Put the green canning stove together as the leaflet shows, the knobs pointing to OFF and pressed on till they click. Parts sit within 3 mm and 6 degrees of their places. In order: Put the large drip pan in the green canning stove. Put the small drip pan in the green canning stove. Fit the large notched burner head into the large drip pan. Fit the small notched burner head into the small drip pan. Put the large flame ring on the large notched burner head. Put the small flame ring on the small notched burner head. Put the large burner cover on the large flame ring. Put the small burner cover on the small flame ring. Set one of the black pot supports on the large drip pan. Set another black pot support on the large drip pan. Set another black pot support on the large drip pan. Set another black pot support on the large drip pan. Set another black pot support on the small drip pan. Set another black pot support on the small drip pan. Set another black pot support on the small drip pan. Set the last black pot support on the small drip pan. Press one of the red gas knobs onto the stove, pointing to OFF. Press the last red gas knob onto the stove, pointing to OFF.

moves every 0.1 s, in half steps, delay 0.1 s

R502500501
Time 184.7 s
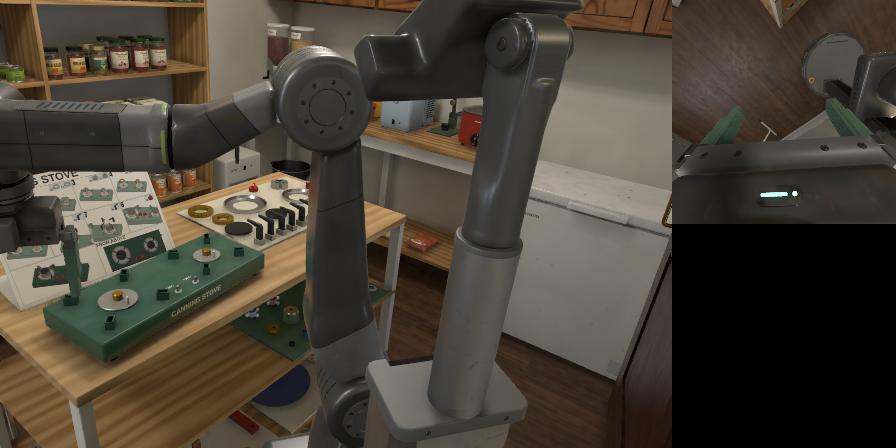C525 R406599391500600500596500528110e497529393

B501498501
B505494504
B510489508
B514484513
B519478517
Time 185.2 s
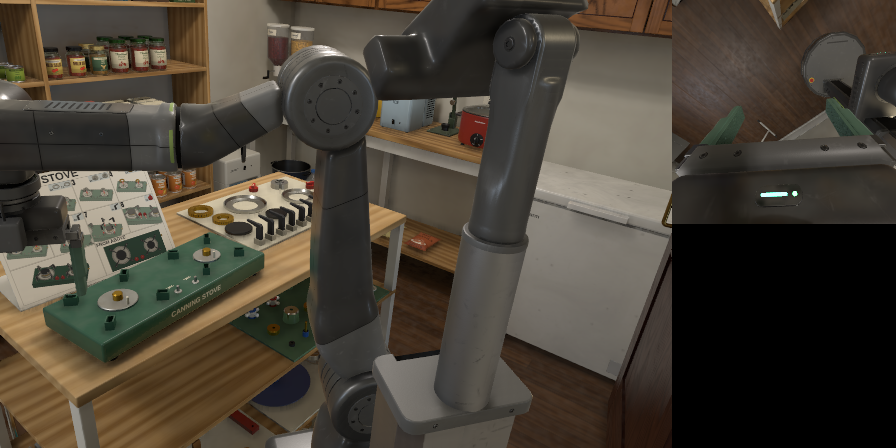C525 R408599392500600500595500530110e499529395

R502498504 B524473521
B528468524
B531464527
B535460531
B539457534
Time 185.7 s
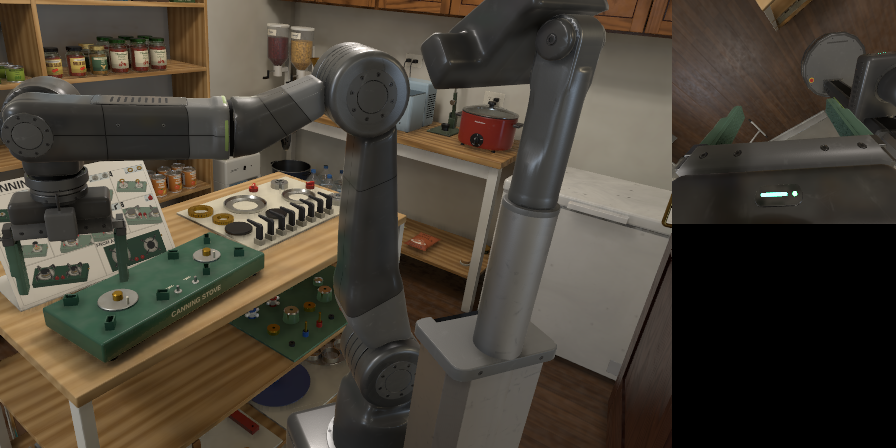C525 R419599401500600500592500538110e509529411

B541454536
B543451537
B546449539
B547448541
B548447541
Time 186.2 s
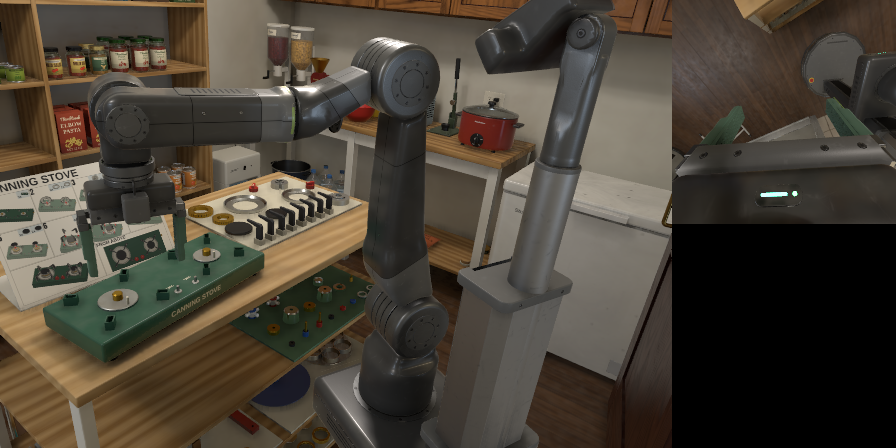C525 R435599417500600500586500551110e522529439

B548447541
B548447541
B547448541
B546449540
B544451538
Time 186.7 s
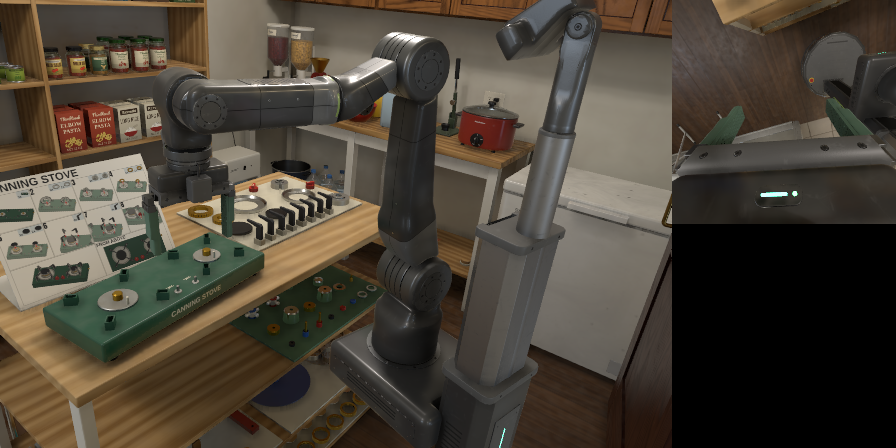C525 R450599437500600500577500564110e532529472

B541453535
B538456533
B535460531
B532464528
B528468525
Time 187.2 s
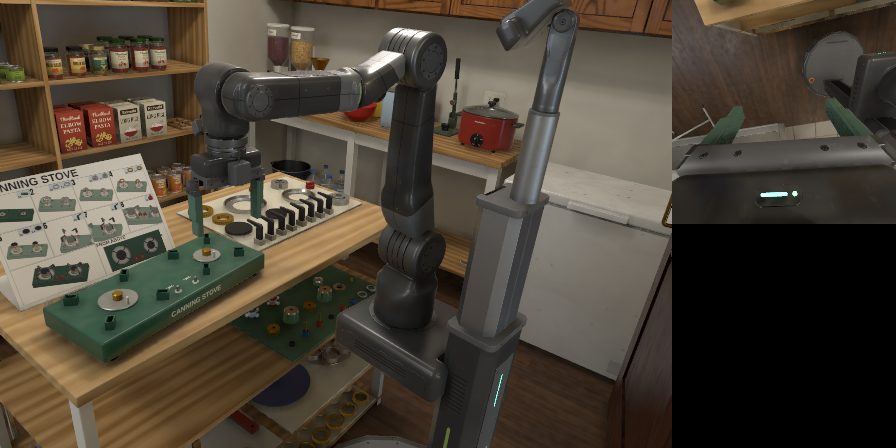C525 R460599455500600500568500573110e537529501

B524473521
B520478517
B515483513
B510488509
B505493505
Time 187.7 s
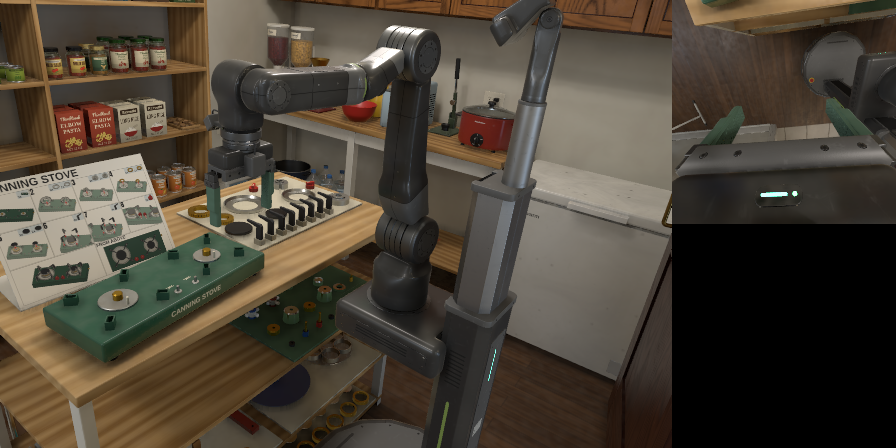C525 R463599465500600500563500578110e538529518

hold
hold
hold
hold
hold
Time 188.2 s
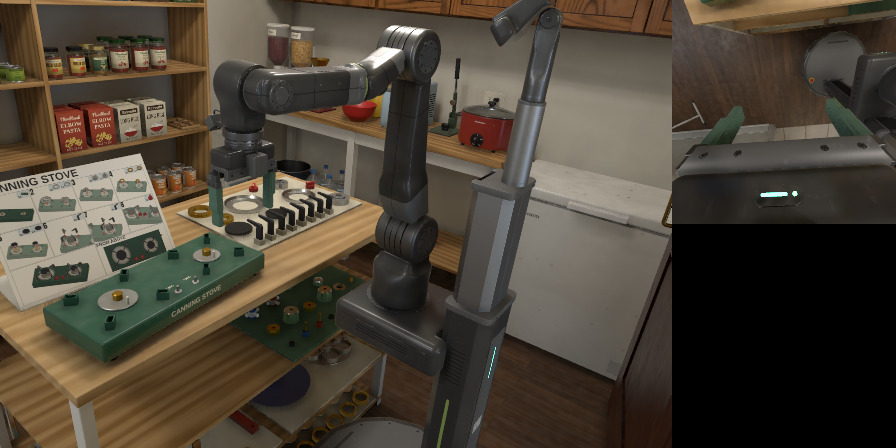C525 R464599465500600500563500578110e538529520

R499504516500500500460
R495510534500500500460
R488518560500498500460
R482526581
R481530595500500500460
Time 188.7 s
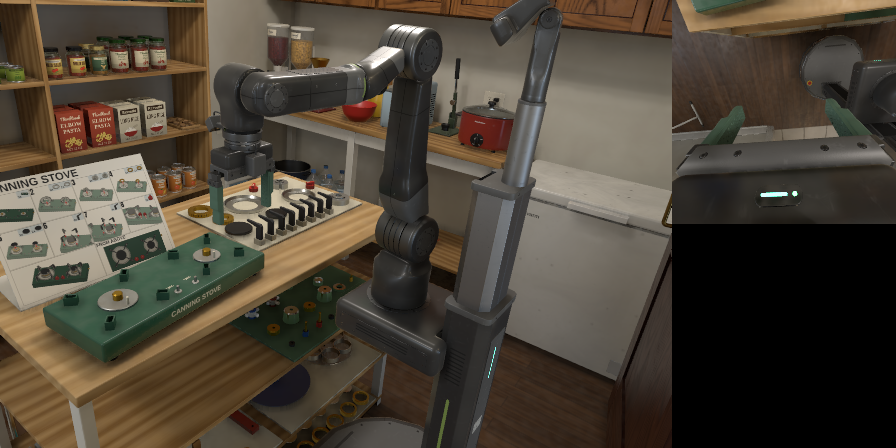C525 R462602475500600500562500578097e539528523

R479532600500498500460
R478532603500498500460
R478532603501498502473
R478532603
R478534603
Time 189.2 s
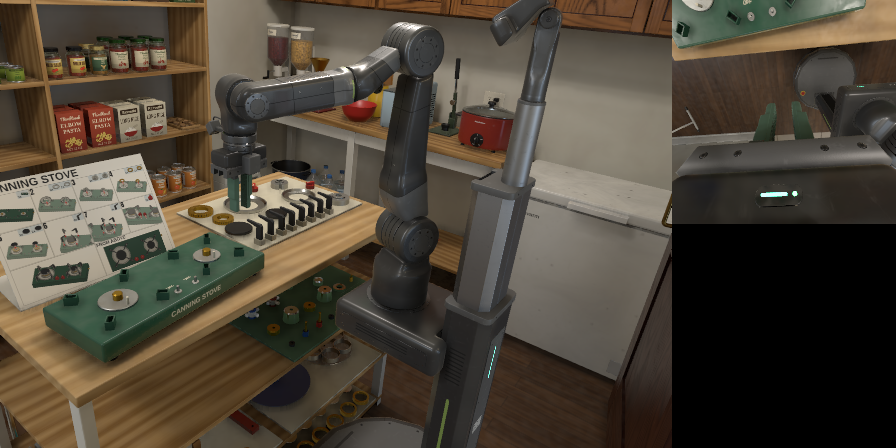C525 R456611502500600499561500579020e541528529

R478534603502498499500
R478534603
R478534603501498502500
R478532603501498502500
R478532603
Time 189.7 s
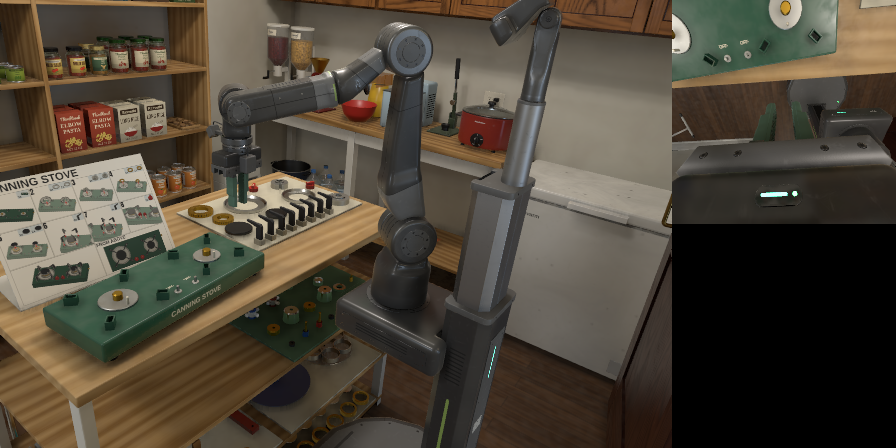C525 R450620529500600499560501580020e537528531

R477534601503498501500
R477534601
R477532601
R478534603500498500500
R478534603
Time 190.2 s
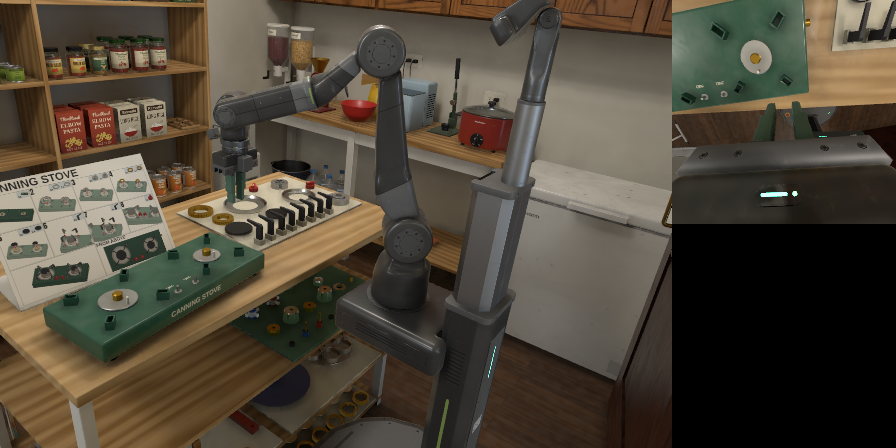C525 R443630557500600499559500581020e525530536

R478534603503498501500
R477532601503498501500
R477532601
R477534601
R479534600503498501500
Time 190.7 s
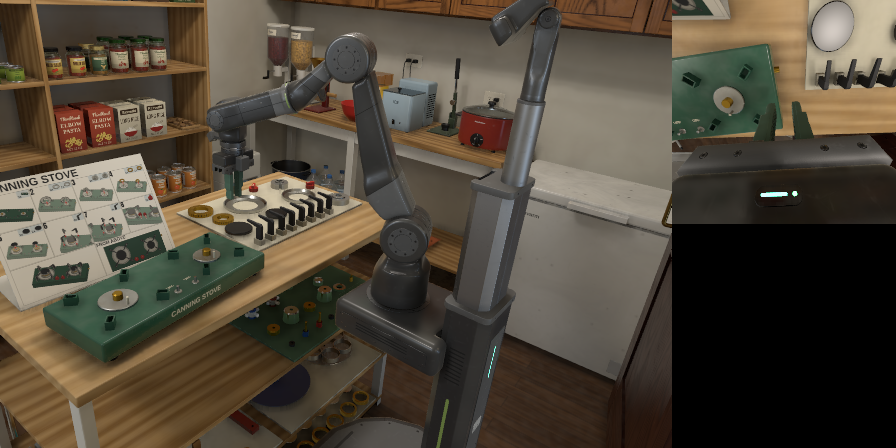C525 R437639585500600499557500582020e511536546

R479532600
R479532600500498500500
R479534600500498500500
R479534600
R481532599501498502500
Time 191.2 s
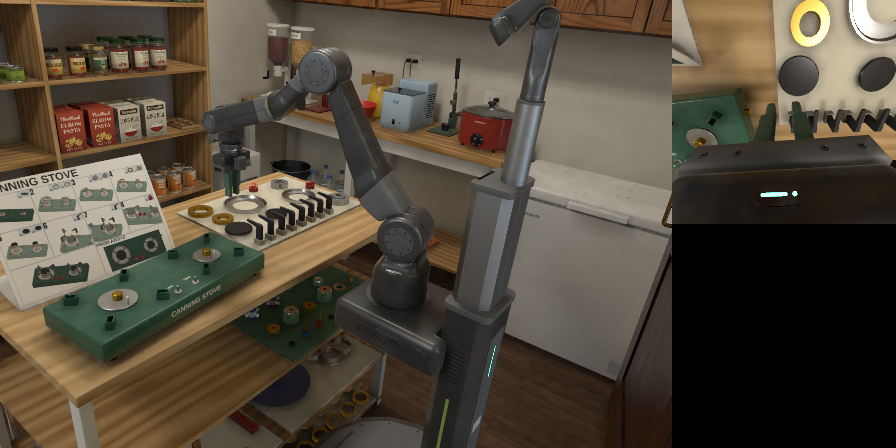C525 R431649612501600499556500583020e497546561

R481532599
R480534598503498501500
R480536598
R479538596501498502500
R481544588
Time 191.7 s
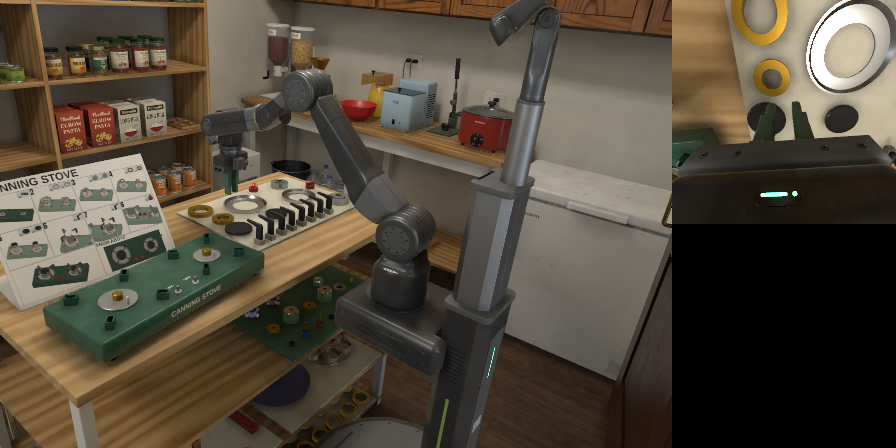C525 R425658640500600500555500584020e486561578

R484546575
R489540550502498499500
R495530525
R499514507
hold
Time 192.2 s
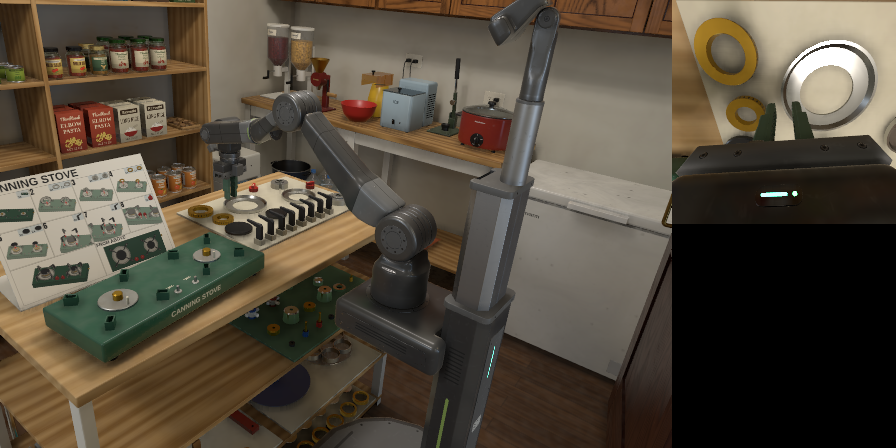C525 R421669654501600500553500585020e479577590

hold
hold
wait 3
R503496496
hold
hold
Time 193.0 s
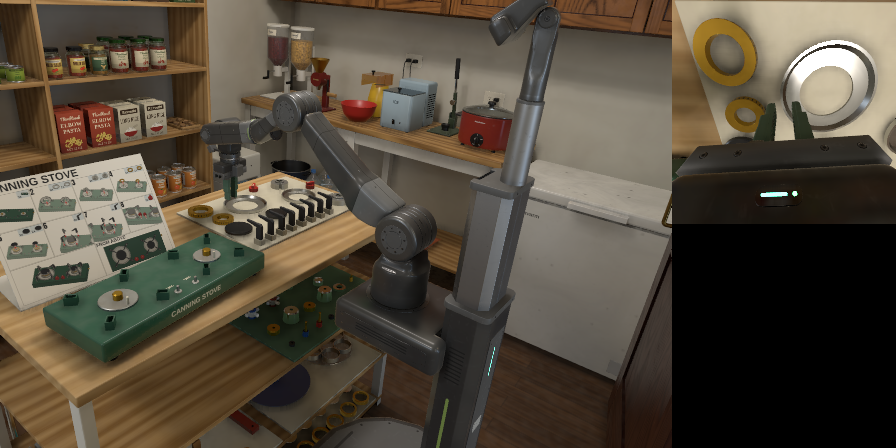C525 R421669654500600500553500585020e479577590

R502500499
hold
R502506499
R502518499
R503530496
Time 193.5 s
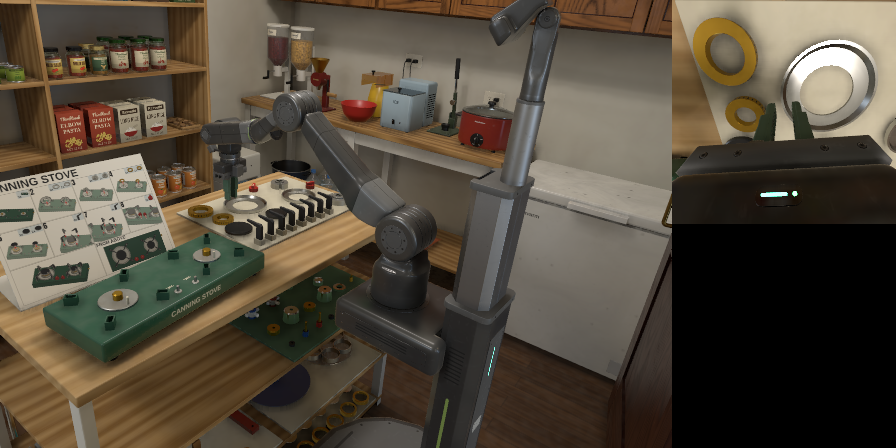C525 R421669654500600500553500585020e479577590

R503538496
R503538496501502502500
R501534497
R501522497
hold
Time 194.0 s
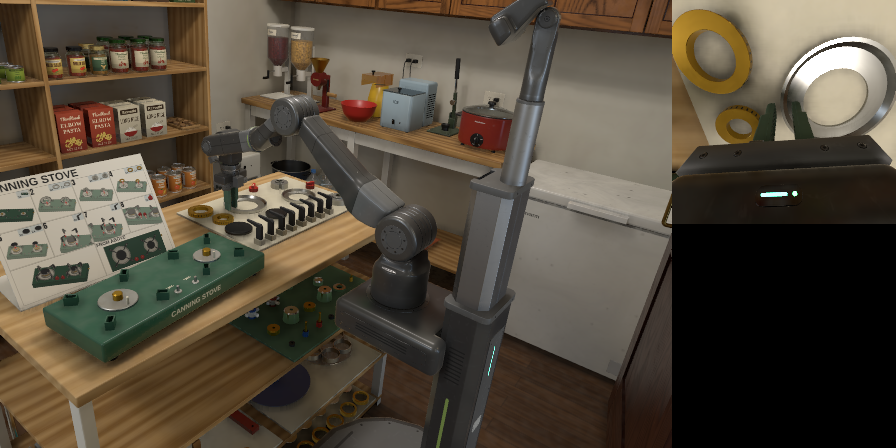C525 R421679654500600500554500584020e478580591

R502500499
R502498499500500500480
hold
hold
hold
hold
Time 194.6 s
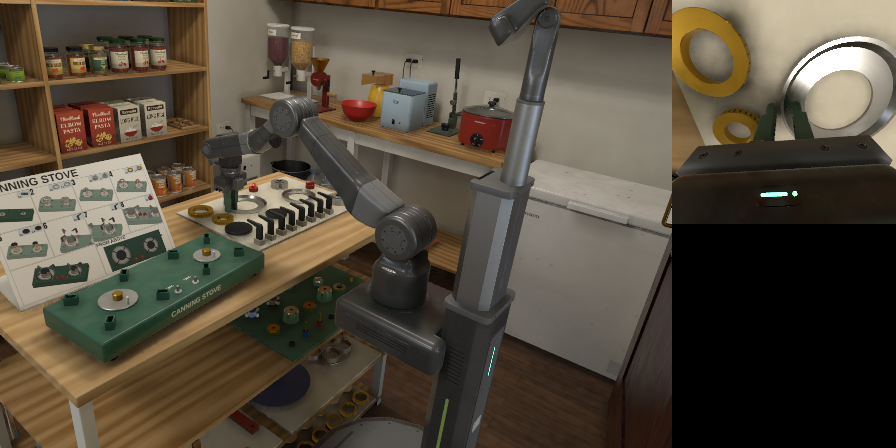C525 R421681654500600500554500584020e477581591

hold
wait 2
R502484499
R503464496
R502436486
R499418467
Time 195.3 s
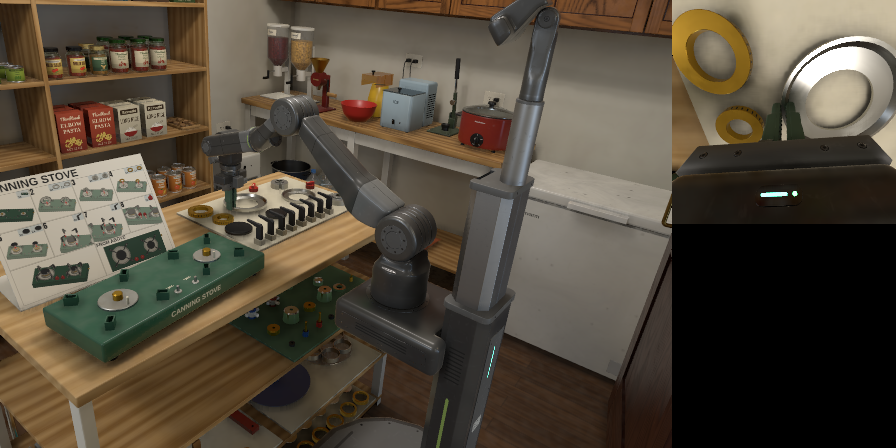C525 R421677654500600500554500584006e478579591

R497418441
R495432420
R493452403
R494468395
R493482392
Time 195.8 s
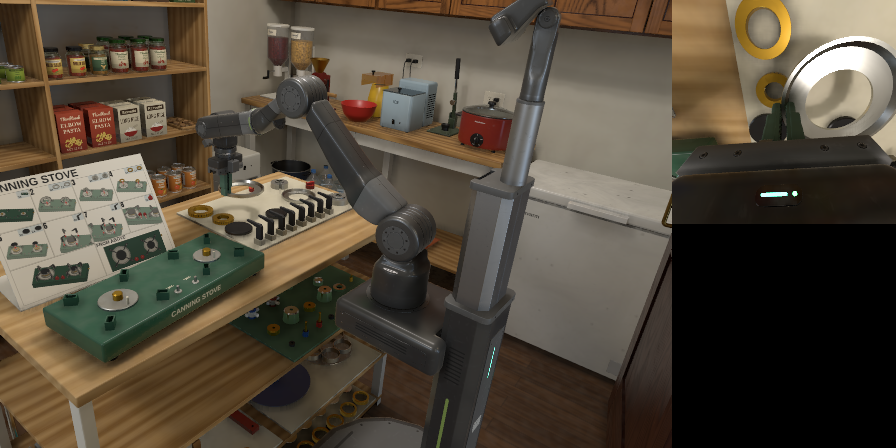C525 R420659636499600500554500584006e483564578

R493490392
R492492390
R492492390
R490492391
R488494392
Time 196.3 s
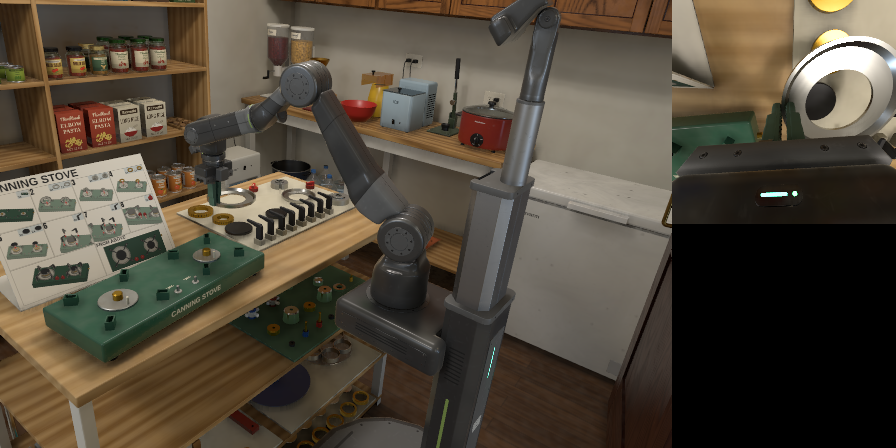C525 R417657607500600500554500584006e486554561

R485494391
R484492392
R482492393
R480492394
R480494394
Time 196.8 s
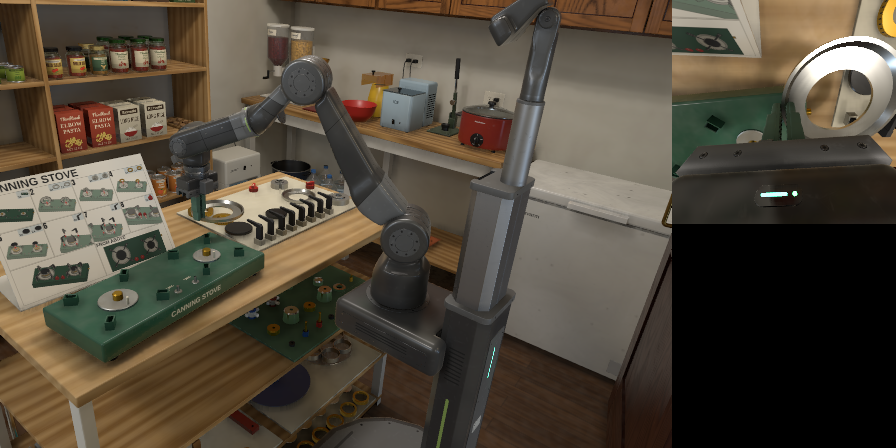C525 R413655577500600500554500584006e487549547

R478492395
R476492395
R474494395
R472494395
R470492396
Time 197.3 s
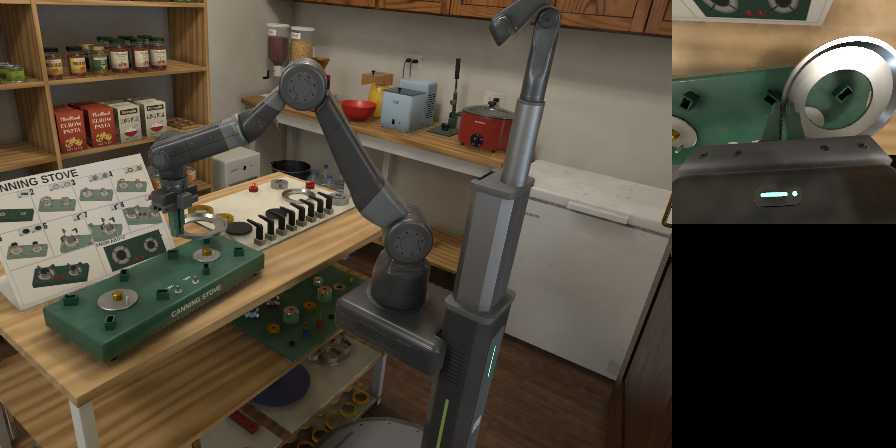C525 R406654547500600500554500584006e485550533

R468492397
R467492398
R465492399
R465494399
R462494398
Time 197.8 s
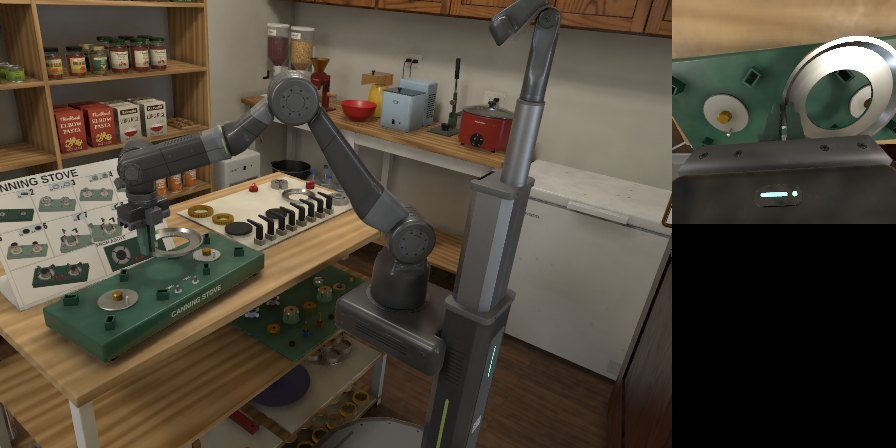C525 R396653519500600500554500584006e480555520

R460494399500498500500
R461496401
R461498401
R463506404
R467514416
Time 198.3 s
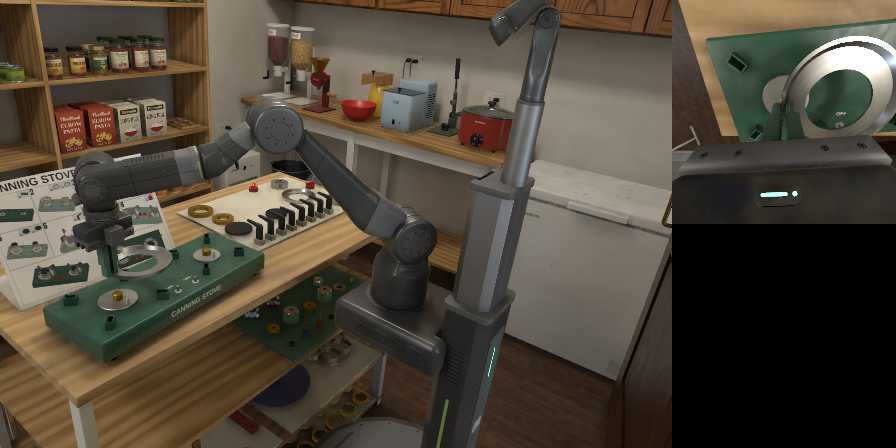C525 R384652491500600500554499584006e472568506

R478520444
R490520471
R498510492
R502500499
hold
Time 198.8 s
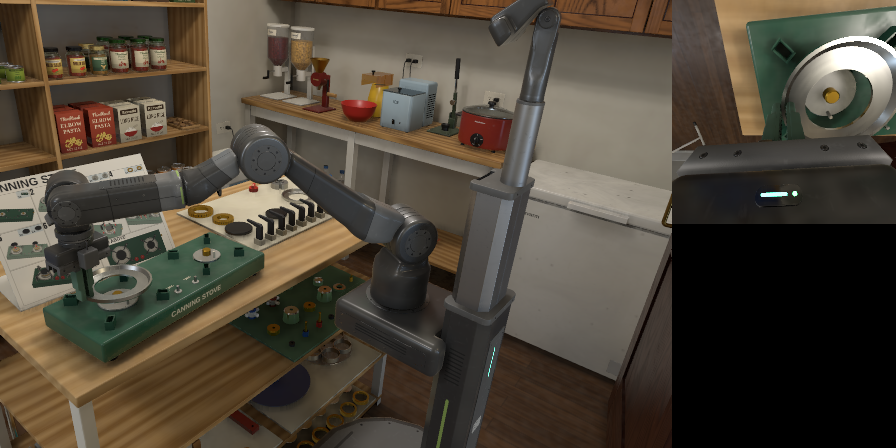C525 R379657478500600500554500584006e467579498

hold
hold
hold
R506498504
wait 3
R502508499
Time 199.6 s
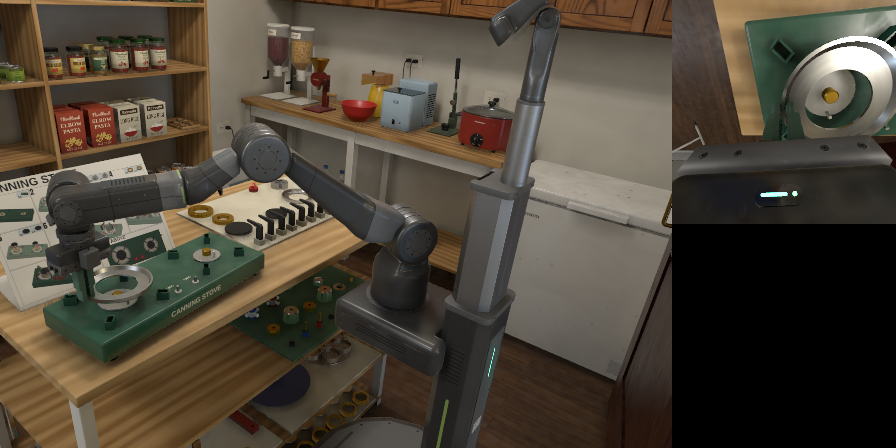C525 R379657478500600500553500584006e468578499

R502520499503500501500
R502522499
R503518501
R504518503502500499500
R504518503
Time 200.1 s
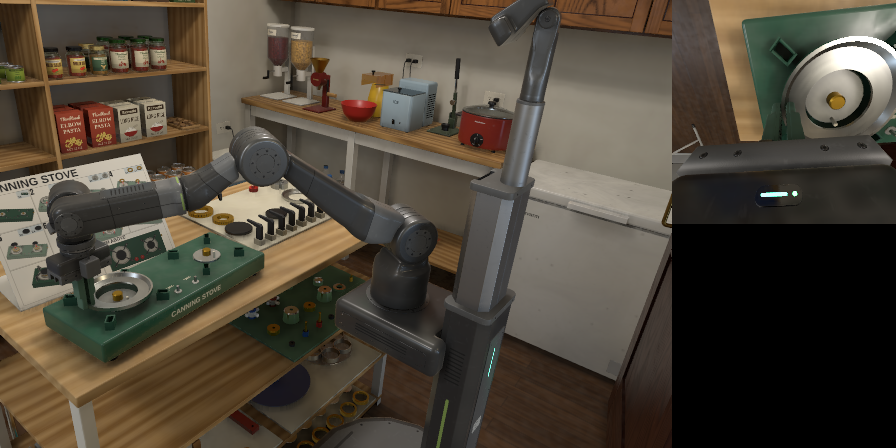C525 R379663478500600501554499584006e467580498

R503518501
R504514500
R504508500
hold
hold
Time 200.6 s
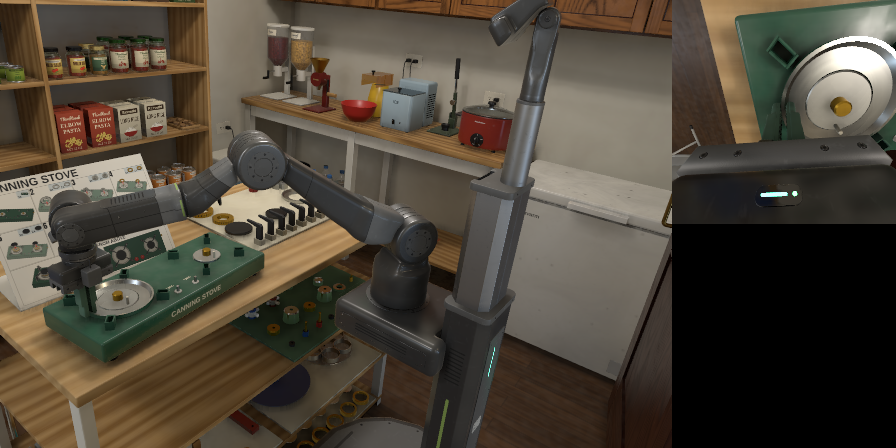C525 R379667478500600501554499584006e466582497

R503498501500500500511
hold
hold
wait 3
R502482499
R504466504
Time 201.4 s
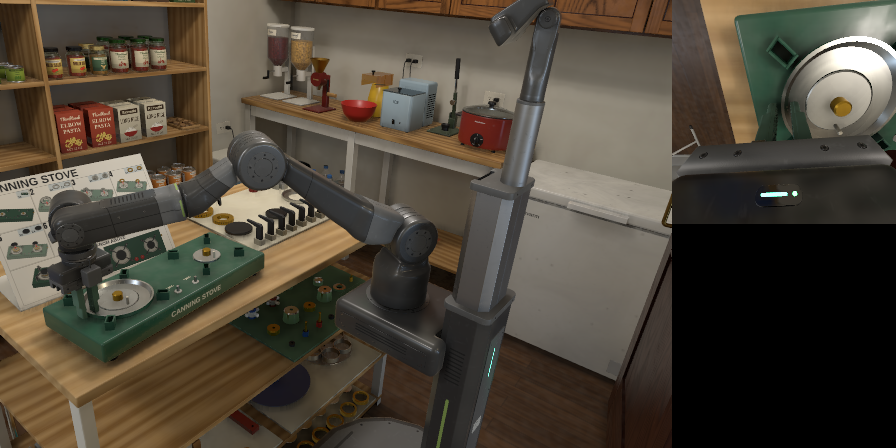C525 R379667478500600501554499584017e466582497

R514458529
R527458558
R538466584
R544482596500500500503
R547492602
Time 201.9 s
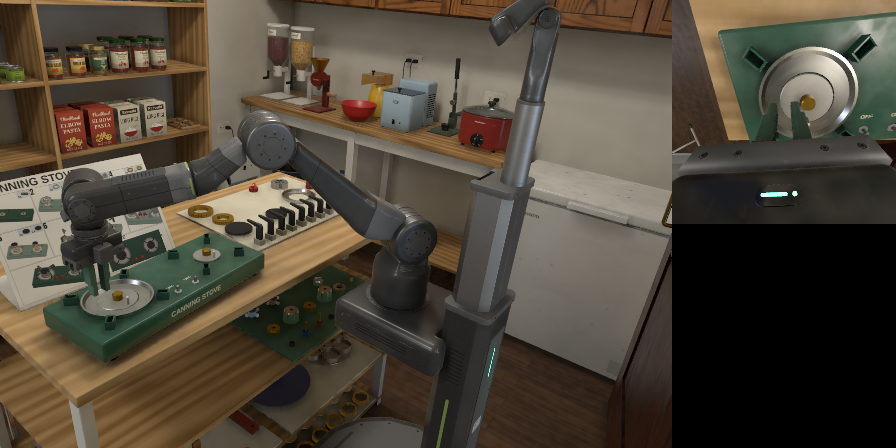C525 R384658489500600501553499585017e471571504

R547496602
R547498602
R547500602500500500500
R547500602
R547500602
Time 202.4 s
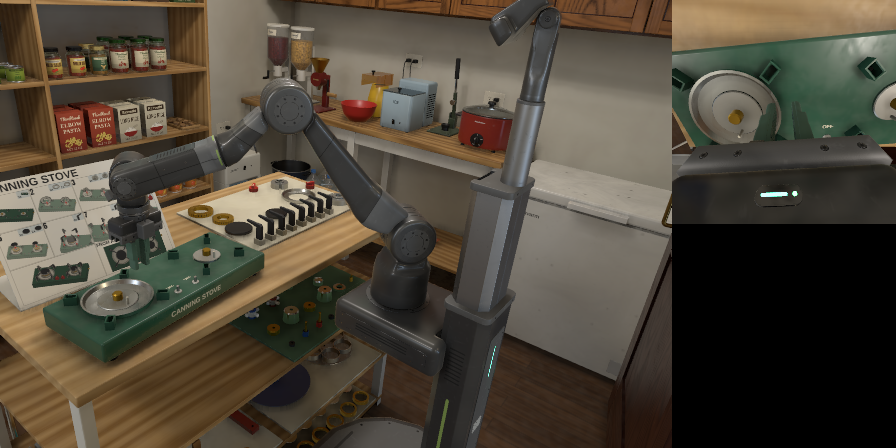C525 R396658517500600501554499584020e479557518

R547500602
R547500602
R546500600
R547500602
R547500602
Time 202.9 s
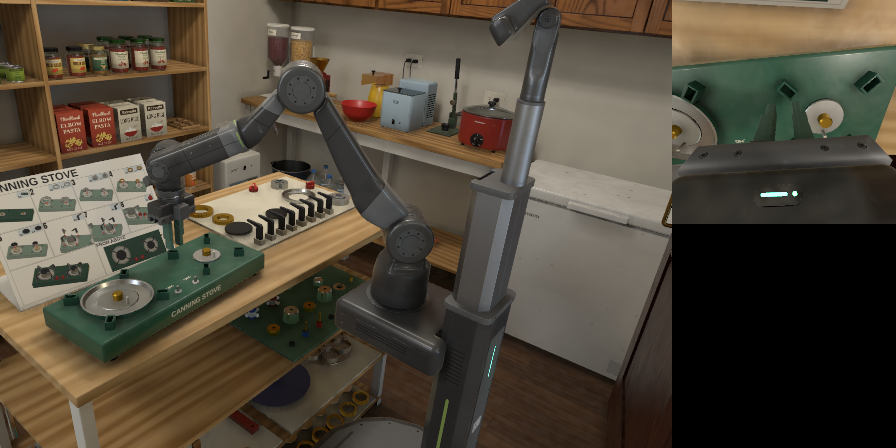C525 R408658545500600501553500585020e485550532

R547502602
R545500603
R547500602
R547500602
R547500602500500500500
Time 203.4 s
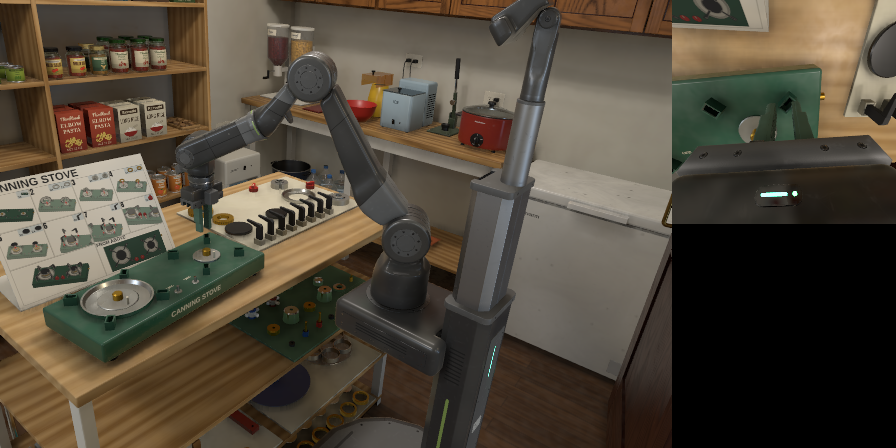C525 R420659573500600501554500584020e491547545

R547500602
R547500602
R546500600
R546500600
R547502602
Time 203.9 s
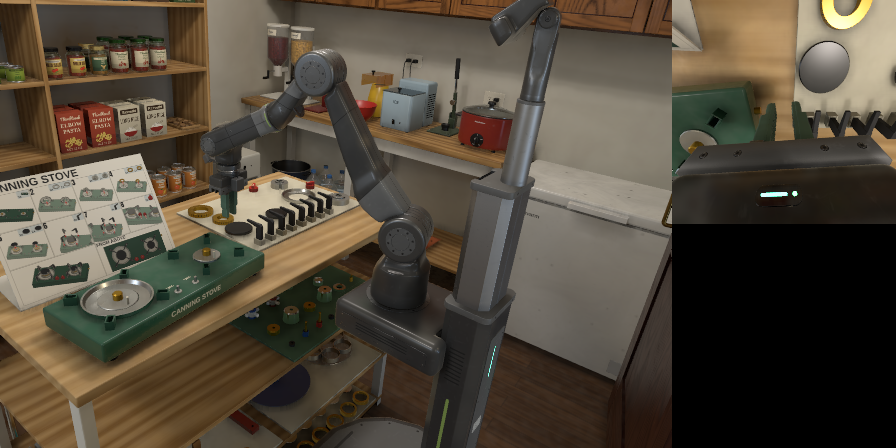C525 R432659601500600500553500584020e494547558

R547502602
R546502600
R546500600
R547500602
R546502600
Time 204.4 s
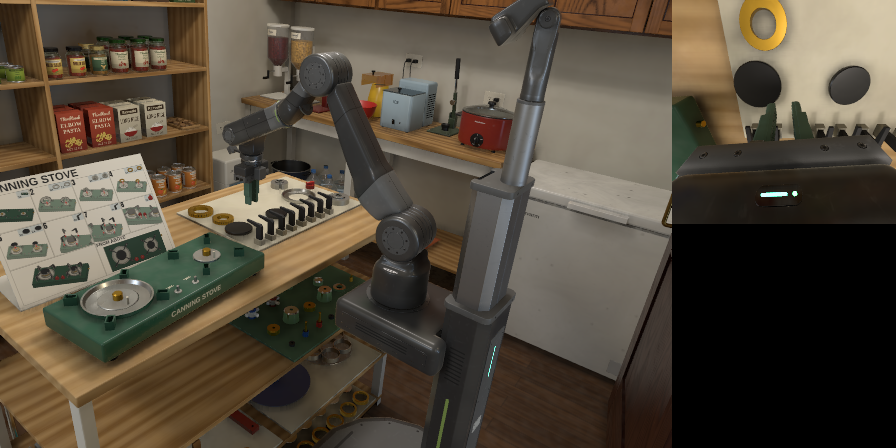C525 R444660629500600500553500584020e497550573

R544500601
R546500600
R546502600500500500500
R546504600
R544510601
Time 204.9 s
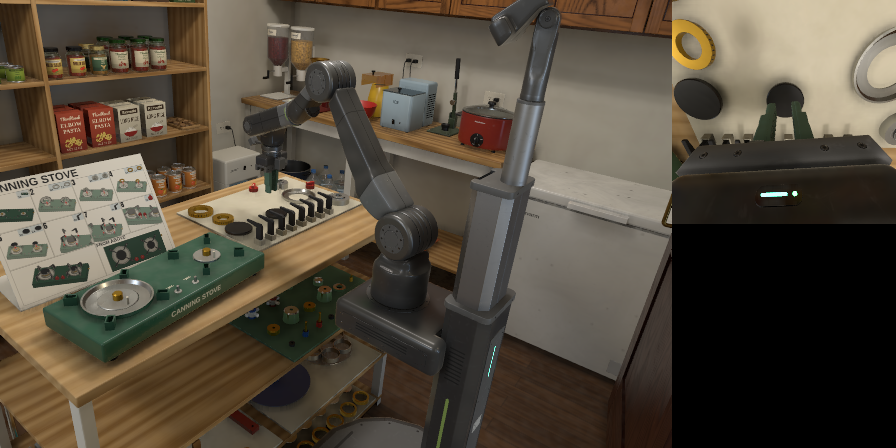C525 R458661660500600500553501584020e501559592

R544518596
R540532588
R534542572
R520542544
R509532518
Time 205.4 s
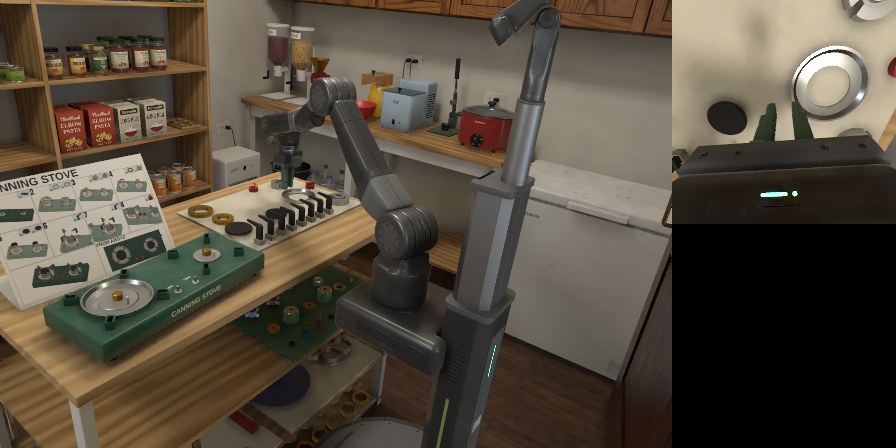C525 R467668682500600499553501585020e502570605

R503518501
R501504497
hold
hold
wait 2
R498498496
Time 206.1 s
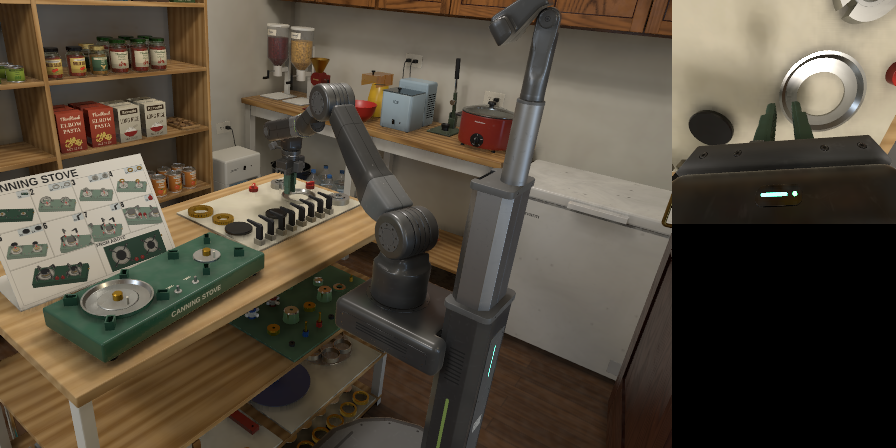C525 R468673685500600500554500584020e502573608

R497498495
hold
hold
hold
R501506497
R501514497
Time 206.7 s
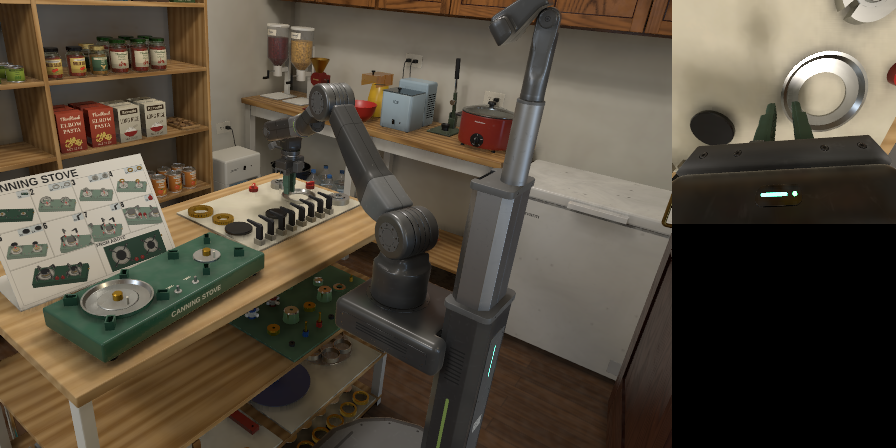C525 R468673684500600500554500584020e502573608

R500524496
R500528496
R501526497
R502518499500502500500
R501508497
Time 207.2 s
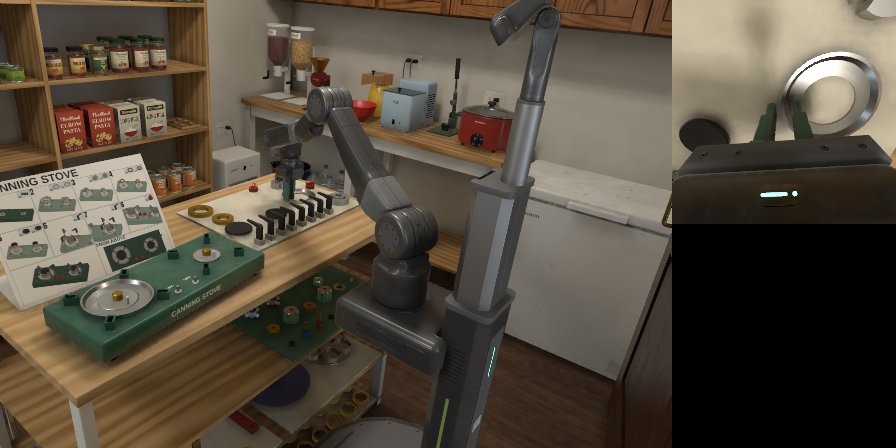C525 R468680684500600500554500584020e500576609

hold
hold
R501498497500500500480
hold
hold
hold
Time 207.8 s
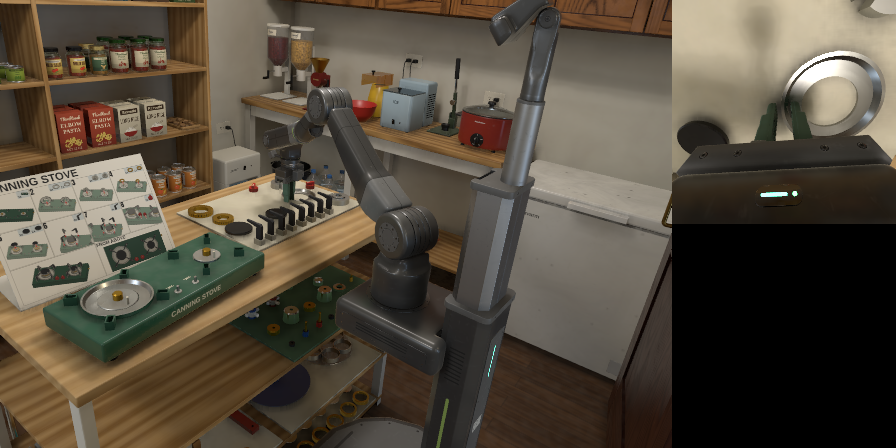C525 R468680684500600500554500584007e500576609

hold
hold
R499484498
R500466496
R497438486
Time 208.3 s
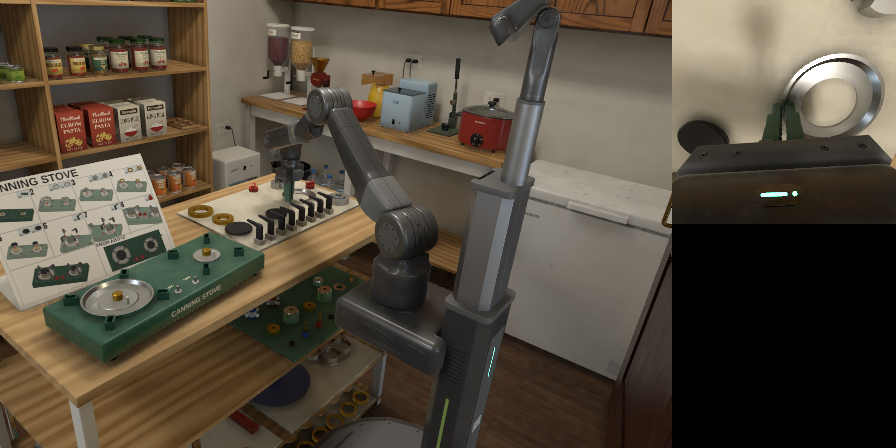C525 R468680684500600499554501584005e500576609

R492418471
R482418446
R475432423
R468452409
R466468401
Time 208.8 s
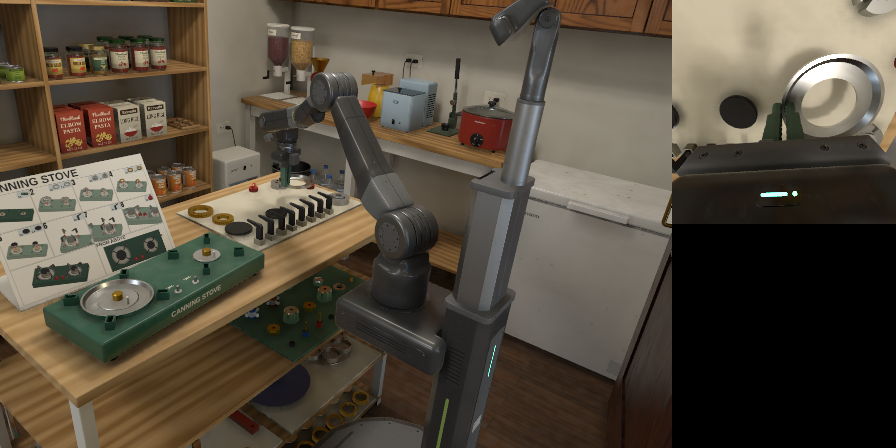C525 R464661673500600500554500584005e502563598

R467482398
R466488396
R466492396
R466494396
R466494396
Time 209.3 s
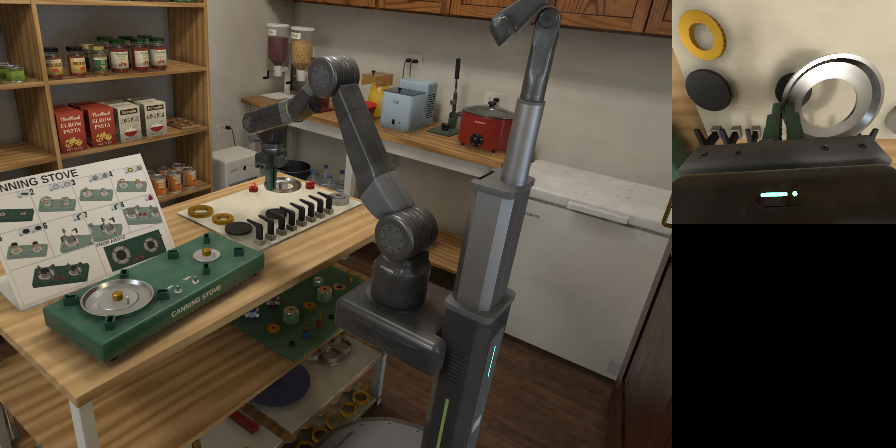C525 R455657646500600500554500584005e502551581

R466492396
R466492396
R467494398
R465494399
R466494396
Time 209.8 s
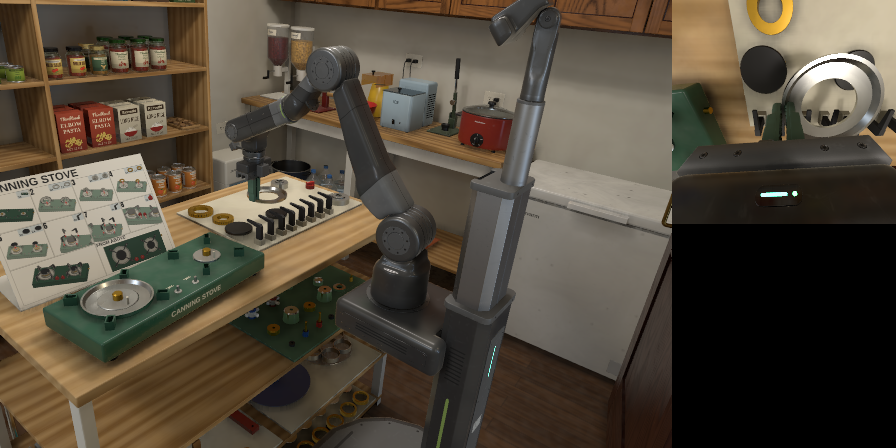C525 R445655618500600500554500584005e501545565

R466494396500498500500
R467494398
R467494398
R467492398
R467494398
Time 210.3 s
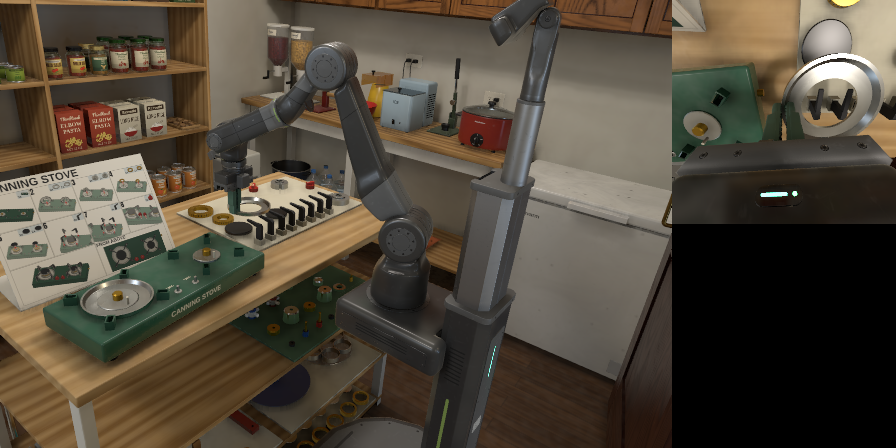C525 R435654590500600500554500584005e500542552

R467494398
R467494398
R467494398
R467498398
R467500400
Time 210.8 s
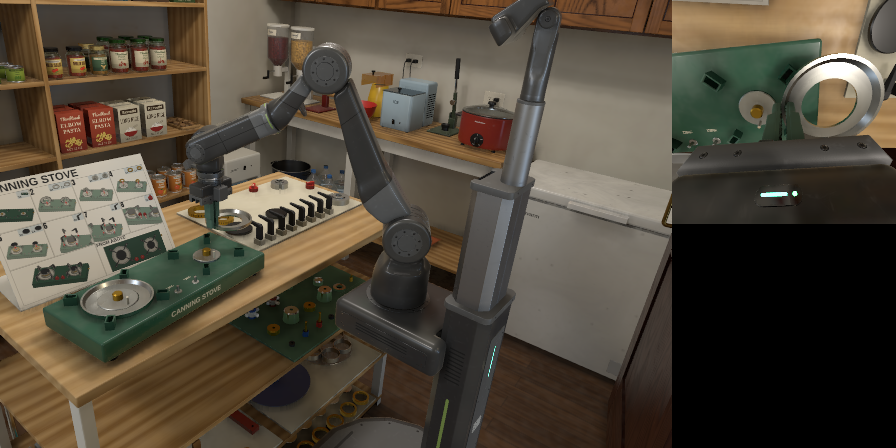C525 R425653561500600500554500584005e498542539

R470506405
R474514417
R483520444
R492520471
R500512491
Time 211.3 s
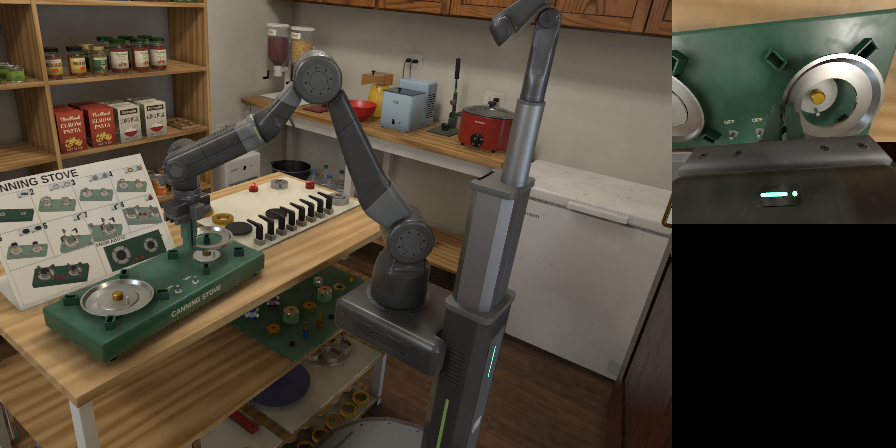C525 R417657538500600500554500584005e493545529

hold
hold
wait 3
R504498503
hold
R505496502
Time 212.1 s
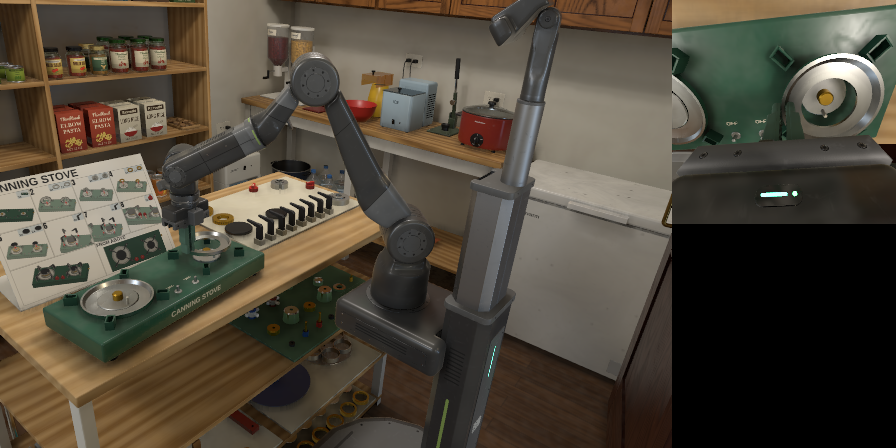C525 R417659537500600500554500584005e492546529

hold
hold
R501506502
R499514503
R501518502
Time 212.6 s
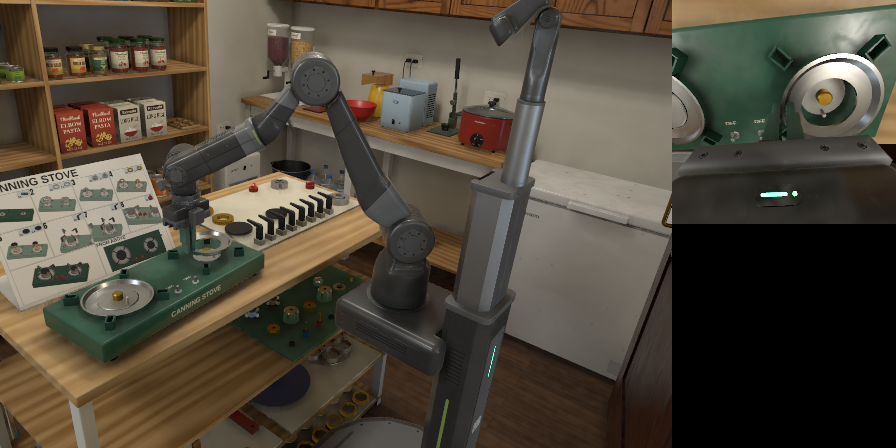C525 R417659537500600500554500584005e491546529

R503516501
R503516501
R503518501
R503518501
R503516501
